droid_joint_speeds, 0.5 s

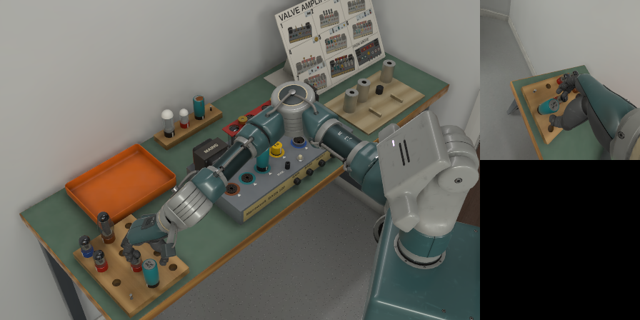R joints 92 37 -103 104 53 -63 72, 590 -44 115, 0 0 -100, 99 14 0, 49, tips 15 14 124, 24 79 125, 6 78 125, -9 41 66, -21 39 59. Torso joints 669. Base. Camera 151 604 1175, 23 -67 -70, -95 -32 0

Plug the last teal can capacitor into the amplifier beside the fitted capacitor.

[-0.10, -0.02, -0.03, -0.03, -0.12, 0.02, 0.06, 0.60, 0.000, 0.013, 0.000, 0.000, -0.013, 0.000, 0.001, -0.013, 0.001, 0.000, 0.000, 0.000, 0.000, 0.000, 0.000, 0.000, 0.000, 0.000, 0.000]
